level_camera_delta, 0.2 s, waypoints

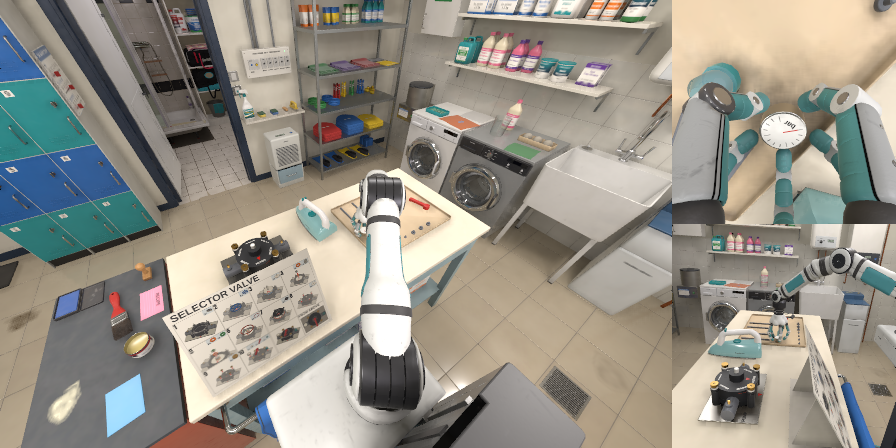R 138 821 790, 1 100 -1, -97 0 -22, 56, tips 0 -36 146, 34 -11 146, 21 29 147, -21 29 146, -34 -11 146. Base. Head -33 44. Camera 856, 0 70 71, 100 0 0

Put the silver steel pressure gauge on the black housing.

R500499500500500500489t500506500i496502500m497496500r503497500l504502500 B500500500
